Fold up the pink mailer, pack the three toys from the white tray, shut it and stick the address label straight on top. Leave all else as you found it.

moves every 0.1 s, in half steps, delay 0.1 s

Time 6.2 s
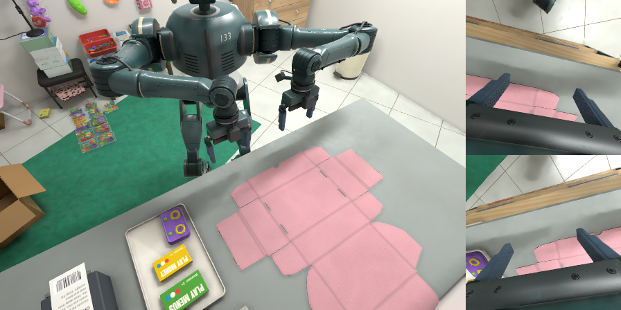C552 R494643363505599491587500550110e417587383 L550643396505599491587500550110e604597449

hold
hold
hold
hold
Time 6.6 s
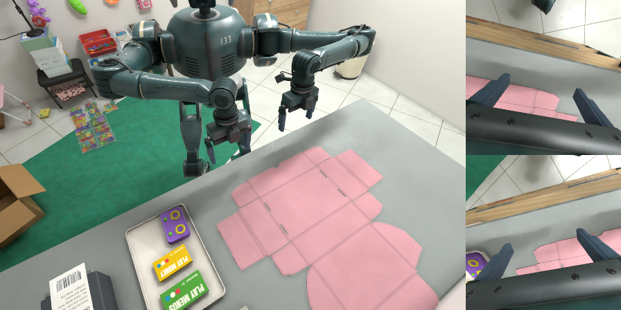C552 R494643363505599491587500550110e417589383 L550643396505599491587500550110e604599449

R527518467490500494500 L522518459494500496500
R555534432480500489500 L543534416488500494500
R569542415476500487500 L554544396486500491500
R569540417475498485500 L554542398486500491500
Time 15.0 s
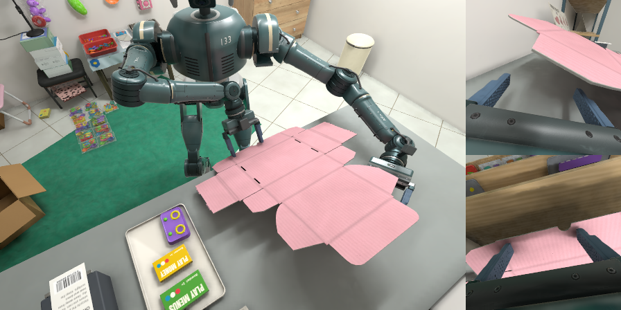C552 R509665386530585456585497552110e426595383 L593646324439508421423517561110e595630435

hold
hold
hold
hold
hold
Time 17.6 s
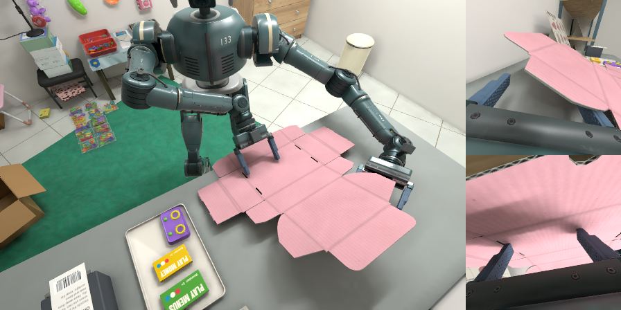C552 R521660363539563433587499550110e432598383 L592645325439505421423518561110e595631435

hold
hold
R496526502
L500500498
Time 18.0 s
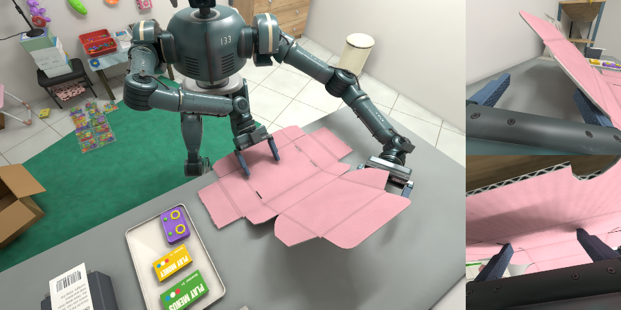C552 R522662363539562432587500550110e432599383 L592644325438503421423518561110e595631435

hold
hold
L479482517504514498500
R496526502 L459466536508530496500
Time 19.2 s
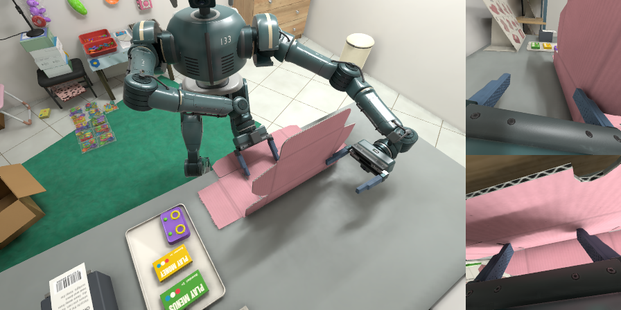C552 R522662363540562432586500550110e432599383 L572641341412522458461517590110e597625435

L482520511515500469500
L484522511515498469500
L486520511515496469500
L488518512515492469500
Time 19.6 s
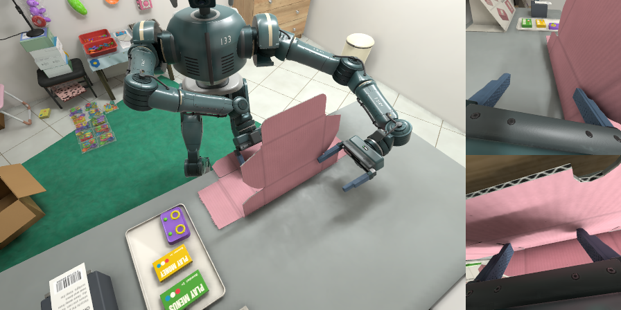C552 R522662363540562432586500550110e432599383 L568645345419545464467515593110e600620438

L490514512515488469500
L490512512517488471500e508470510
L488512512517490473500
L485512513517494471500
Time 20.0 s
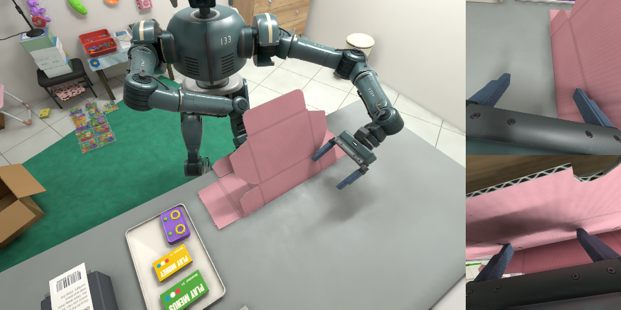C552 R522662363540562432586500550110e432599383 L566648348434567465464513592109e602615442

L485518515517496471500
L487520516517498473500
L490518512513500482500
hold
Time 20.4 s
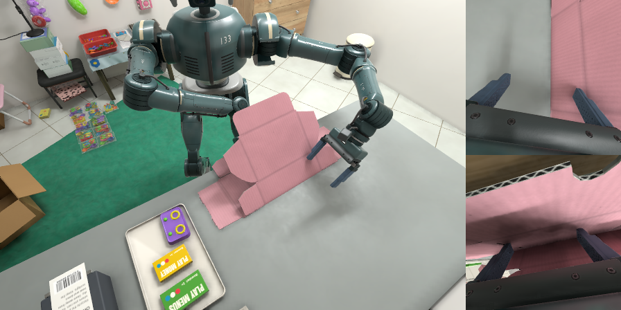C552 R522662363540562432586500550110e432599383 L563650351452583471463511592109e601611440

hold
L498508502
L498508502
hold
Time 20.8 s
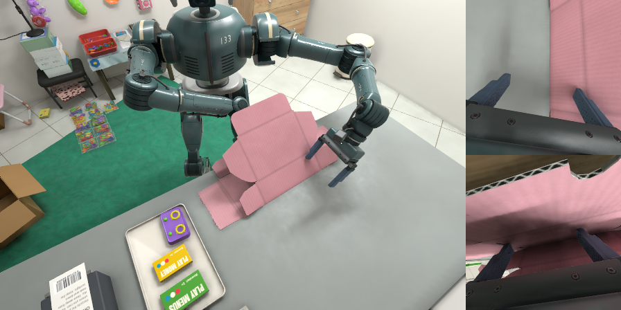C552 R522662363540562432586500550110e432599383 L563651351454585473463510592109e601610439

hold
hold
L500506498500500502500
L509494486496500510500
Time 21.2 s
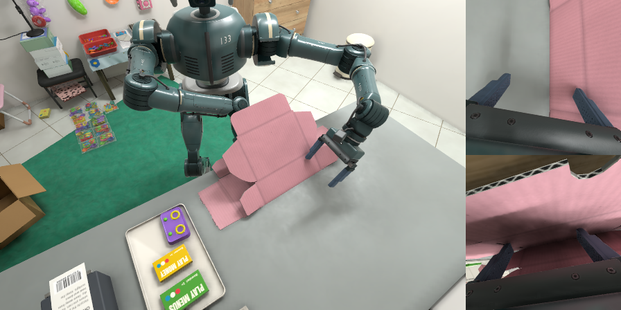C552 R522662363540562432586500550110e432599383 L563651351454585473463510592109e601610439

L517482475491500516500
L529480467487500522500
L535484465485500525500
L539492468485498527500
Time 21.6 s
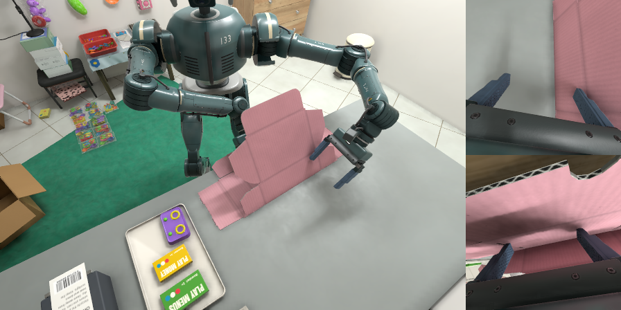C552 R521662363540562432586500550110e432599383 L566648348446578469463511592110e601611439

L539496470483498527500
L541504472485500523500
L543510472487500518500
L539518472494500510500
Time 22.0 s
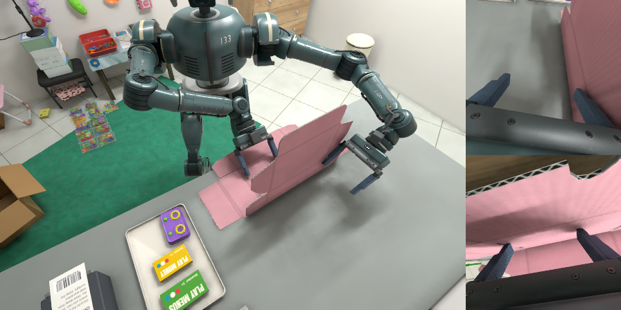C552 R522662363540562432586500550110e432599383 L574647342433563461460513591110e599615436

L537524475498500502500
L544520496505504486500
L557510516509508470500
L565504527510510462500
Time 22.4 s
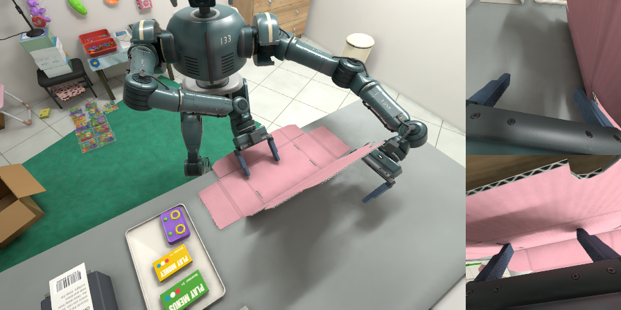C552 R522662363540562432586500550110e432599383 L582650338431562461462514591110e595617430

L565506527510512460500
L565506529512512460500
L559504526511512464500
L539502516507508476500
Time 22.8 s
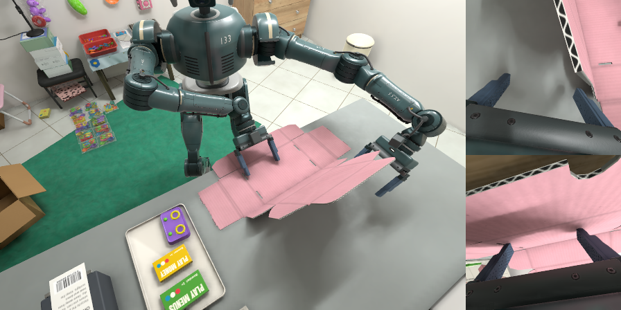C552 R522662363540562432586500550110e432599383 L596651344449581471474517595110e595611429

hold
hold
hold
L500504498
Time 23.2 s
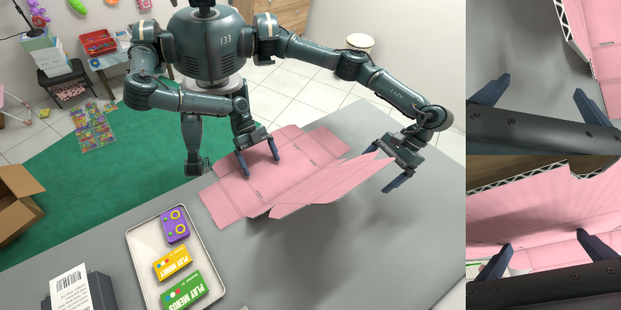C552 R522662363540562432586500550110e432599383 L601651346457587475479517596110e595609428

hold
L500506498
hold
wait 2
R496504502506500504460 L494486538494518492460
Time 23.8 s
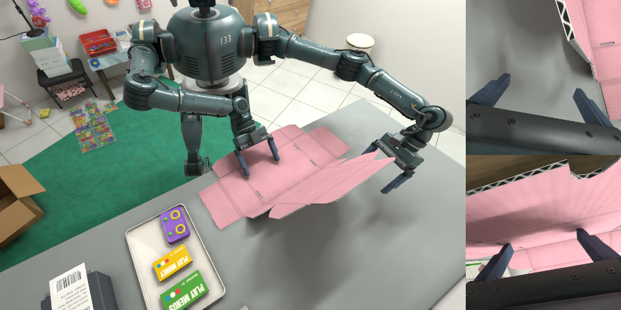C552 R522662363540562432586500550110e432599383 L601651346457587475479517596110e595609428

R496480504506500504460 L489468578491538482460
R494460512504500504460 L486454602487548477460
R487450524504500502460 L482452603487550477460
R481464535504500502460 L472462595483550479460
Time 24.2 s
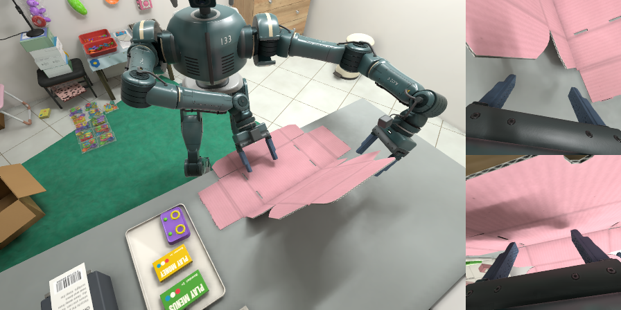C552 R521658364538564434586500550088e431595383 L599646359461590479502524597088e602608443

R476478545504500502460 L461478584481552483460
R474486549506500502460 L441496572478552489460
R474488551506500502460 L426508557478552495460
R474490551504500504460 L416516547476552499460
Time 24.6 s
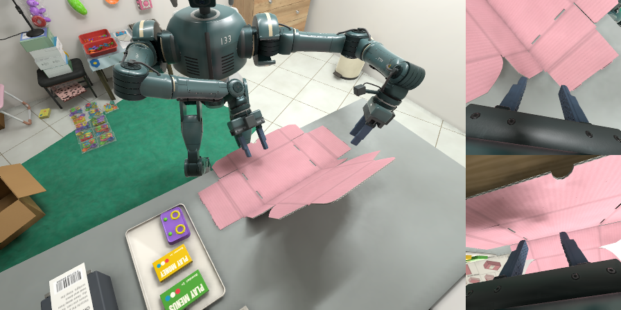C552 R516652373538567436586500551052e428590384 L591641377466592479540534585052e607607462

R474494551504500504460 L409522534474550499460
R474502551504500502466 L402528504476540501466
R474512549504502502500 L397532466482528505500
R476526543 L398536442486520505500
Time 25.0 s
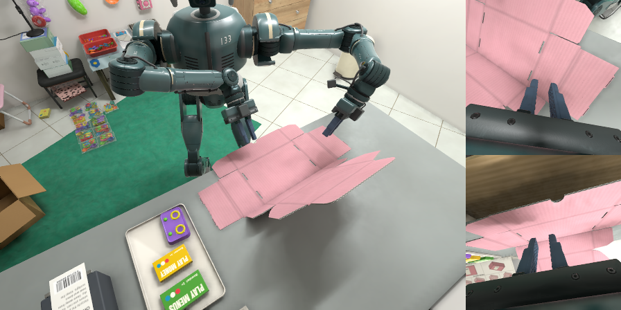C552 R510650384536569438586500551016e427588384 L572645384460588475566547559016e607607470

R479538535502500502500e508510498 L403536434488514506500e493508424
R481546533e512526496 L403536430488512506500e489506418
R483546529 L407530430488512506500
R491532518 L438522455492508504500
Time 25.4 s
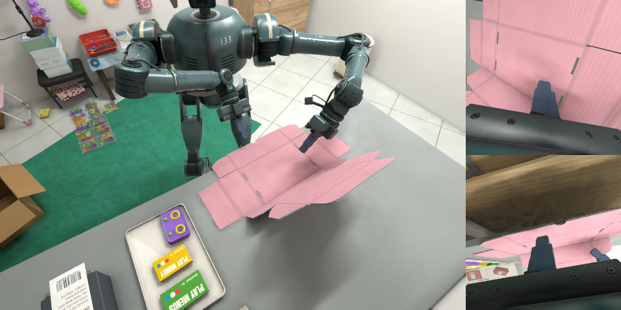C552 R506657392535571439586500550000e430591384 L551653370453584473570554546000e606609454

L477510481
R500502502
hold
hold
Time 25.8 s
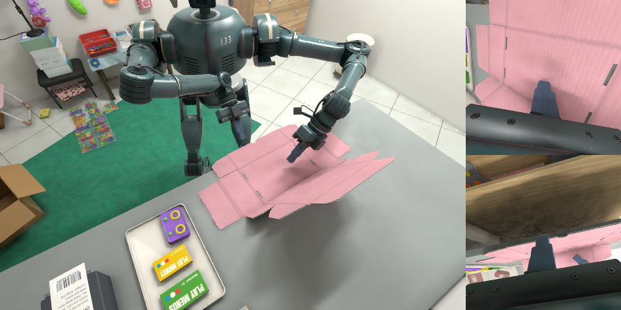C552 R504661394535571439586500550000e431593384 L543656365451582472571557541000e604611447

hold
L500498500
L500496502
hold
L502498500
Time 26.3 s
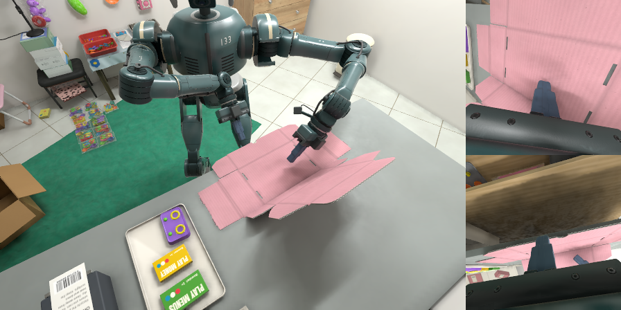C552 R504661394535571439586500550000e431593384 L543655365451582472571557541000e604611447

hold
hold
R498514496500498500500 L498508500500498500500
R494526490500496500500 L496518500500496502500
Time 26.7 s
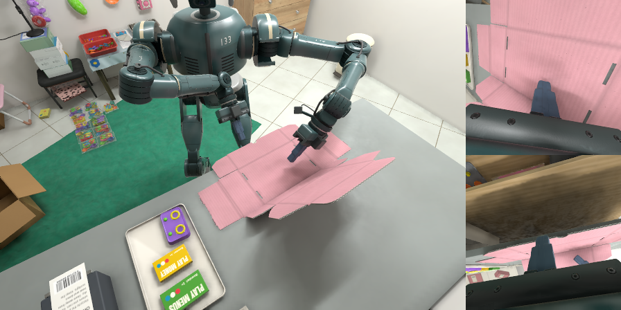C552 R504661394535571439586500550000e431593384 L543655365451582471571557541000e604611447

R492532488500494500500 L496524502500496500500
R494532488 L496524502500496500500
R498530488500496500500 L496522500500496500500
R505526484 L498522500
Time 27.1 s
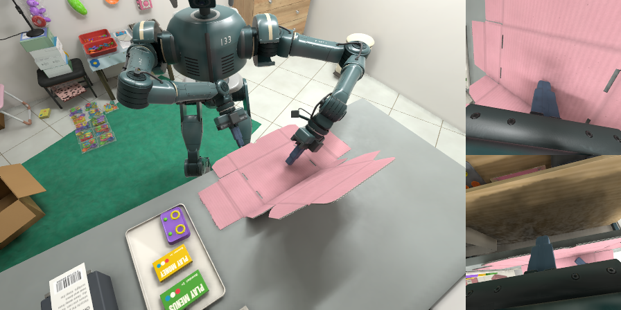C552 R503668392537571440585500553000e429596383 L542660365451582470569557544000e604612448

R511514478 L498522500500498500500
R515502477 L500522502
R511496484 L500520502
hold
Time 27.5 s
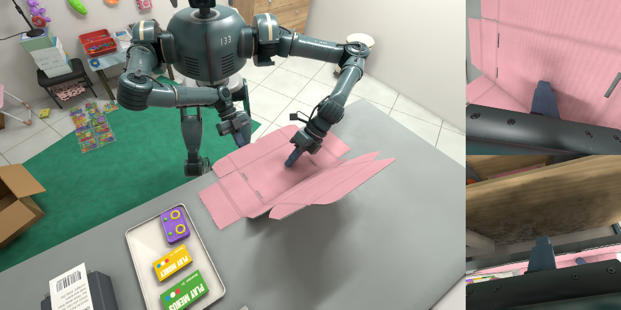C552 R506670387538571440584500554000e429598382 L542662365451581468569558544000e604612448

hold
hold
R502484498 L500520502
R502464496
R506448490
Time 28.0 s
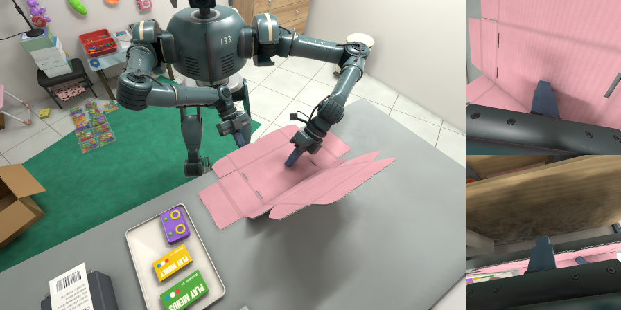C552 R506669387538571440584500554000e428597383 L542662365451581468569558544000e604613448

R513442482
R523440473502496496500
R529446469504490490500 L500520502
R531454463507486486500
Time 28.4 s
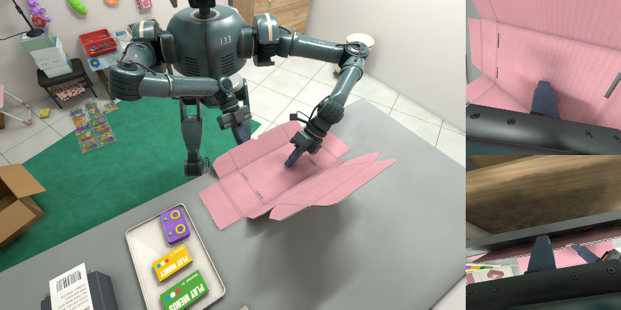C552 R508658385539571442584499555000e425590383 L542662365451581468568558544000e604613448

R532462457509482484500
R534472447506488488500
R536484441502494492500
R538500441
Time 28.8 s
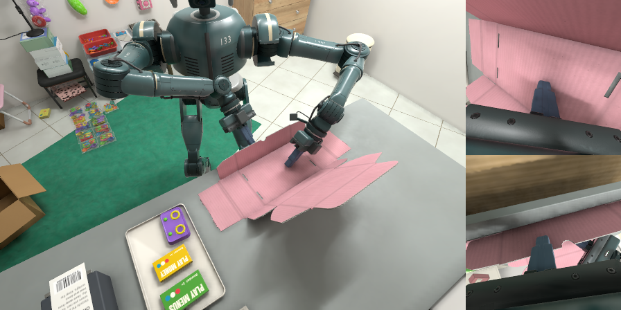C552 R514650377550570450577489563000e417589383 L542662364451581468568558544000e604613448

R536516443
R532530449
R526536459
R506512488
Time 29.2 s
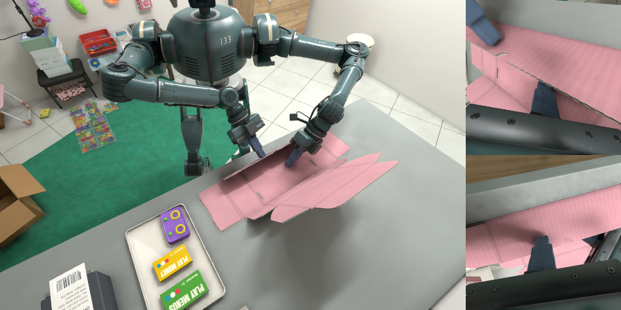C552 R521652366552570451576488563000e421592383 L542662364451581468568558544000e604613448

R487484518
R475476537
R470480547
R468492551
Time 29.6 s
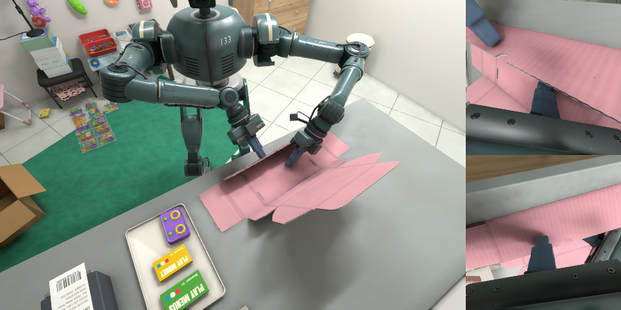C552 R520651368552569450576488563000e420591383 L542662364451581468568558544000e604613448

R468504553
R468514551500502504500
R470522547498506506500
R483516529
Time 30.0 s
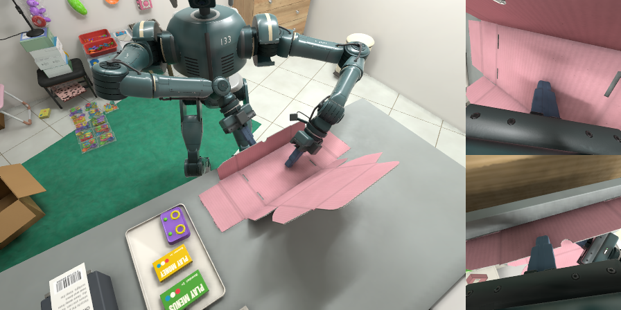C552 R513651379551570450577489563000e416590383 L542662364451581468568558544000e604613448

R494508510500502502500
hold
hold
hold
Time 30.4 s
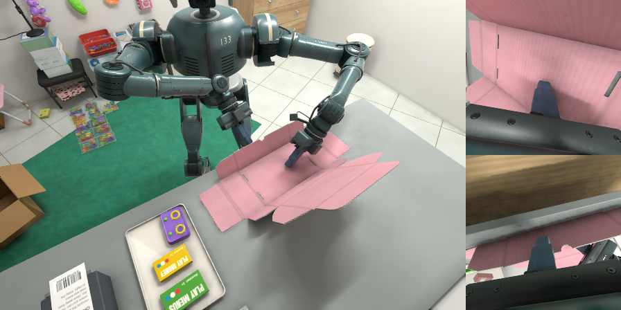C552 R510653382549570448579491561000e418590383 L542662364451581468568558544000e604613448

hold
hold
R502502498
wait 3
R482478499516498509500 L500512504
R462456498531496515500 L500504504
R448446492539496516500 L500494504
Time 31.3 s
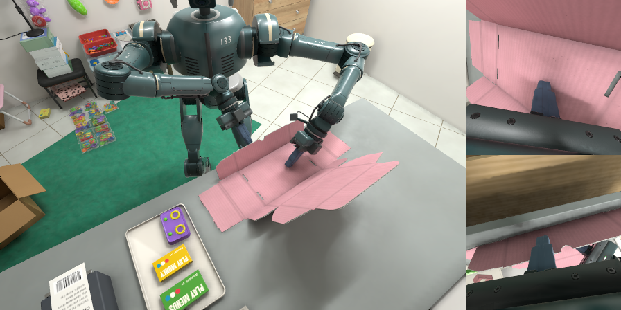C552 R509652382547573451578490561000e416588383 L542662364451581468568558544000e604613448

R445458486539494514500 L498486504
R437476471536494509500 L498480502
R430496459534494505500 L500478500
R424506453532494503500 L500478498
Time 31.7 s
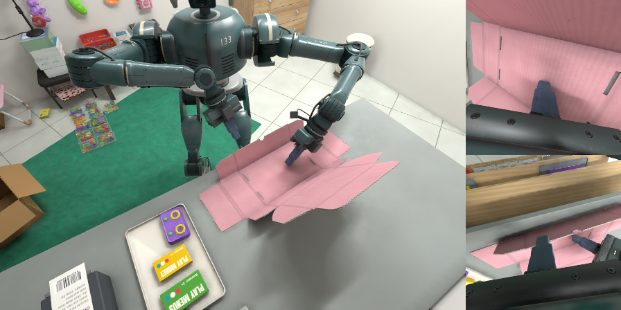C552 R497642379541588475577481560000e400583387 L542660365452582469569557544000e604612448

R430506455530494503500 L500480498
R457504472518496501500 L500488500
R484504491506498500500
hold
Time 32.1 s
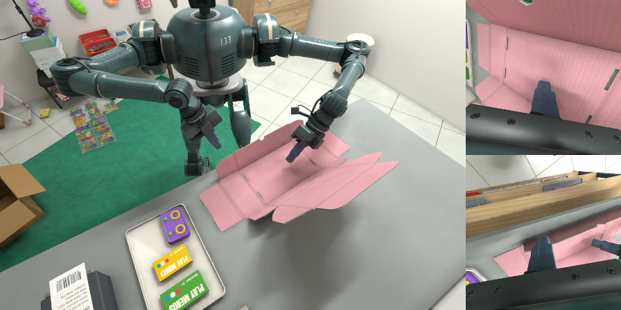C552 R484643370541591494575470558000e387591388 L542655365452582469569557544000e604611448

hold
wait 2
R500500500
R498500500 L498500498 B500500502
R496500500500502500500 L494500496500502500500 B500499504
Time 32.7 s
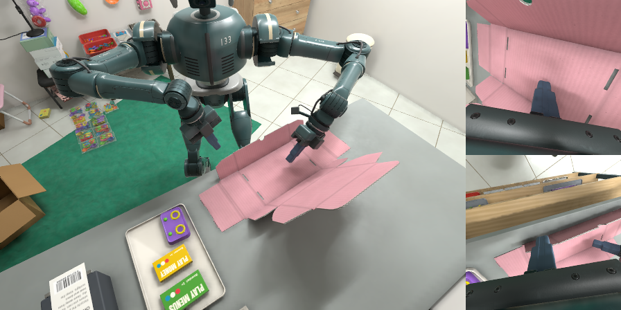C552 R484643371540591494575470559000e387591388 L542656365452582469569557544000e604611448

R494500500 L492500496500504500500 B501499506
R490500500500504500500 L490500496 B501499507
R488500500 L488500494500504500500 B501499509
R486500501500504500500 L486500491500504500500 B501499511
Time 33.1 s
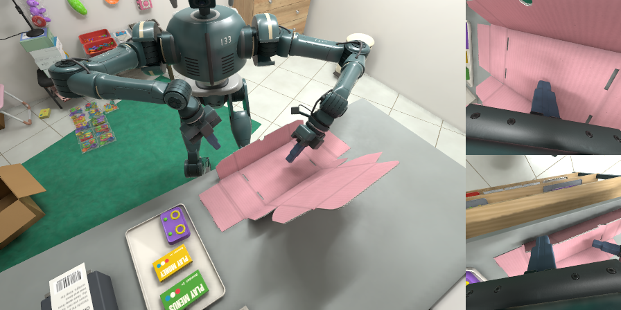C552 R484643370540591494575470558000e387591387 L542655365452582469569557544000e604611448

R484500501500506500500 L482500489500506500500 B501498513
R482500499500506500500 L480502489500506500500 B502498514
R480500499500506500500 L478500489500506500500 B502498516
R478502501500506502500 L476500487500506500500e491494474 B502498517
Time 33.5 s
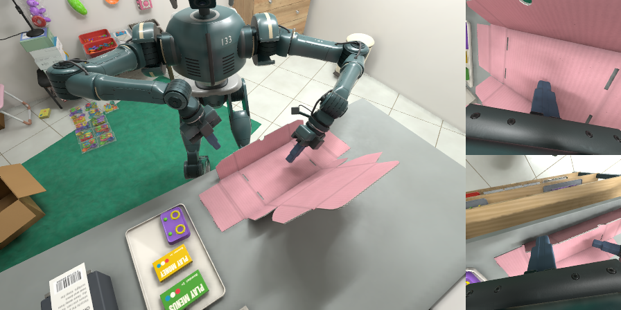C552 R483643370541591494575470558000e386591385 L542656365452582470569557544000e603612448

R478502503500508502500 L477500485500506500500 B502498519
R476500503500508500500 L475500485500508500500 B502497520
R474500501502508500500 L473500485500510500500 B502497521
R472500501502508500500 L471500485498508500500 B502497522
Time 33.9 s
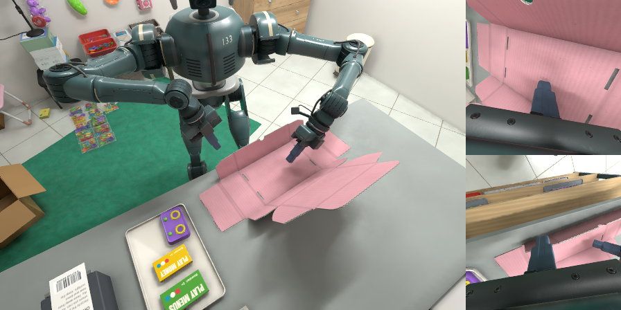C552 R484643371540591494576471558000e386590381 L542655365452582469569557545000e602611449

R472500503500510500500e473492515 L469500485498508500500 B502497523
R472500503500510500500 L469500483500510500500 B503497523
R470500503500510500500 L469498483500510500500 B503497524
R470502501500510500500 L469500481500510500500 B503497524
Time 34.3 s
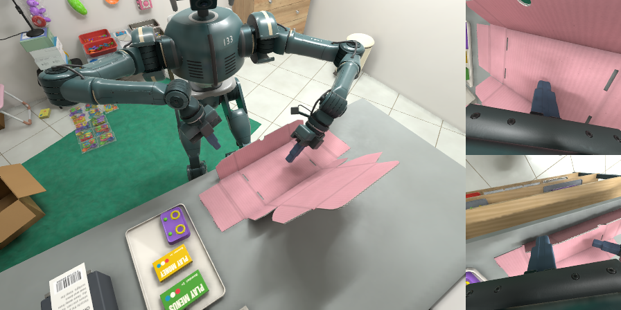C552 R484643371540591495576470558000e386590377 L542656365452582469569557544000e600612450

R470500503500510500500 L467502483500510500500 B502497525
R470500503500510500500 L467500483500510500500 B502497525
R470500501500508500500 L469500483500508500500 B503497525
R470500503500508500500 L469500483500508500500e487496469 B503497524
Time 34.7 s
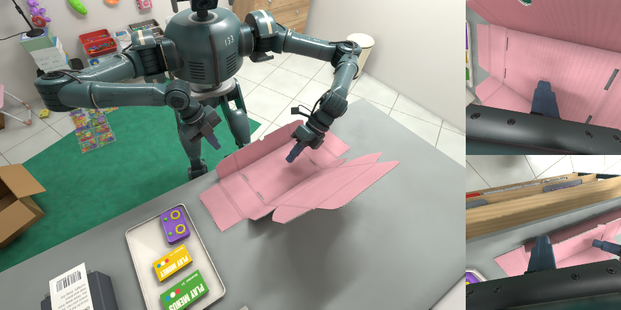C552 R484643371540591495576470558000e386590373 L542656365452582470569557544000e598613451

R470500503500510500500 L467502483500510500500e487492469 B503497524
R472500503500510500500 L469500483500510500500e487500471 B502497524
R472500501500508500500 L471500483500510500500e487500471 B502497524
R472500501500508502500 L471500483500508500500e487500471 B502497523
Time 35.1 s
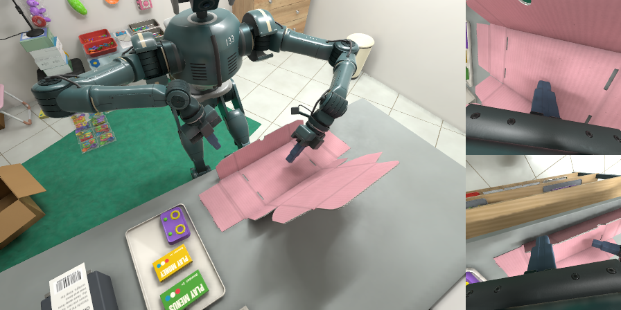C552 R484643371541591495575470559000e386591368 L542656365452582469569557544000e596612452

R474500503500508502500 L471498485500508500500 B503497521
R476500501500508500500 L473498485500508500500 B503497520
R478500501500508500500 L477500485500508500500 B502498519
R478500501500508500500 L476502487500508500500 B502498518
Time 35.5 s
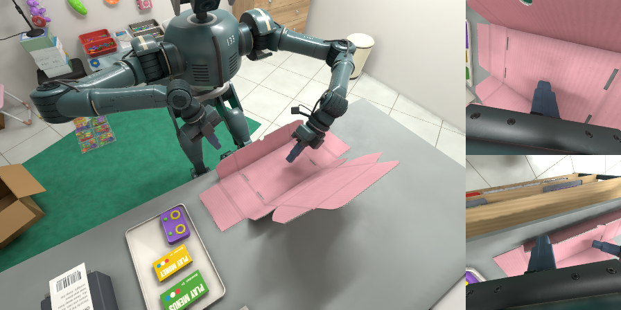C552 R484643370540591495575470559000e387592364 L543655365452582469569557545000e593612452

R480500503500506500500 L478500489498506500500 B502498517
R482500501500506500500 L480500489500504500500 B501498515
R484500501500506500500 L482500489500504500500 B501498513
R486500501 L484500491500506500500 B501498512
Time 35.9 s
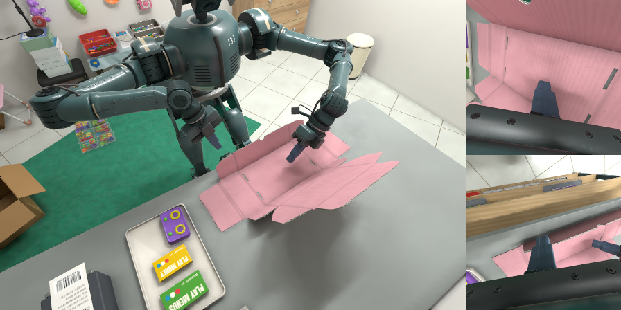C552 R484643371540591495575470559000e388593361 L543656365452582469569557545000e592613453

R488500500500504500500 L488500492 B501499510
R490500500 L490500494500504500500 B501499508
R492500502500502500500 L492500498 B501499506
R494500500 L494500498 B501499505
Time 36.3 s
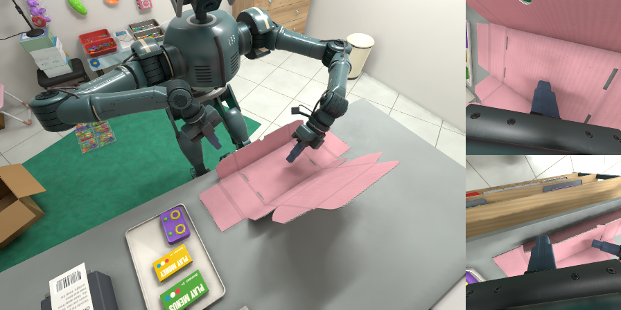C552 R484643371540591494575470559000e388594359 L543656365452582469569557545000e590613454

R498500500500502500500 L496500498
R500500500
hold
hold
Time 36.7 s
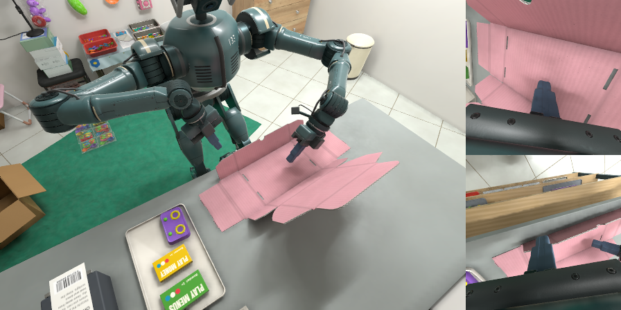C552 R484643371540591495575470559000e388594358 L543656365452582469569557545000e590613454

R530490489504500508500 L523498525500500494500
R559480478507500516500 L546498552500498488500
R575480475511500518500 L559498564501498486500
R575488471513500517500 L555498564501498486500
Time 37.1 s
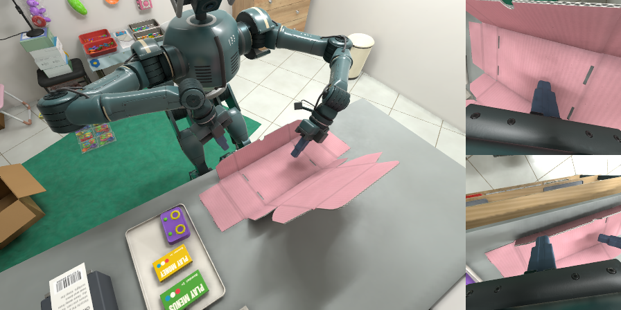C552 R492641368533594498577474558000e397591355 L549655372457585469571553546000e592612459

R573498467516500513500 L554496562501500486500
R573504467516500509500 L553498564501500486500
R573512465516500505500e578506491 L551498564501500486500
R569522467514500505500e574510495 L547500566498498488500
